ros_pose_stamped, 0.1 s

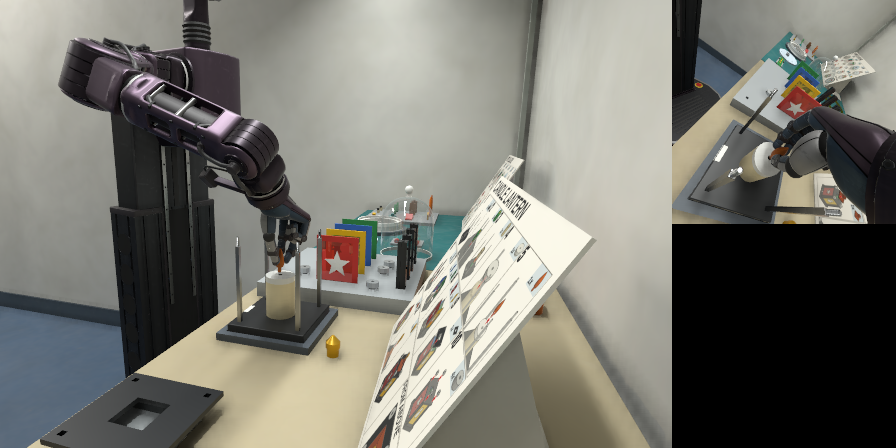R 490 -234 94, -4 0 -100, -9 100 0, 6, tips 12 30 104, 20 48 105, 4 49 105, -9 36 47, -18 35 43. Base. Camera 920 -757 287, -51 83 -20, 85 53 2
pose: {position: {x: 0.4902, y: -0.2340, z: 0.0940}, orientation: {x: 0.044, y: -0.999, z: 0.000, w: 0.021}}
gripper: {position: 0.0058}
thumb: {thumb_x: 0.0123, thumb_y: 0.0301, thumb_z: 0.1037}
index: {index_x: 0.0201, index_y: 0.0482, index_z: 0.1049}
middle: {middle_x: 0.0043, middle_y: 0.0488, middle_z: 0.1047}
ring: {ring_x: -0.0088, ring_y: 0.0361, ring_z: 0.0469}
little: {little_x: -0.0183, little_y: 0.0349, little_z: 0.0431}
base: {forward: 0.0000, left: 0.0000, turn_left: 0.000}

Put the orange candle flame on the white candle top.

pose: {position: {x: 0.4910, y: -0.2339, z: 0.0894}, orientation: {x: 0.044, y: -0.999, z: -0.002, w: 0.025}}
gripper: {position: 0.0000}
thumb: {thumb_x: 0.0131, thumb_y: 0.0423, thumb_z: 0.0991}
index: {index_x: 0.0186, index_y: 0.0411, index_z: 0.1022}
middle: {middle_x: 0.0044, middle_y: 0.0421, middle_z: 0.1017}
ring: {ring_x: -0.0090, ring_y: 0.0363, ring_z: 0.0465}
little: {little_x: -0.0179, little_y: 0.0349, little_z: 0.0432}
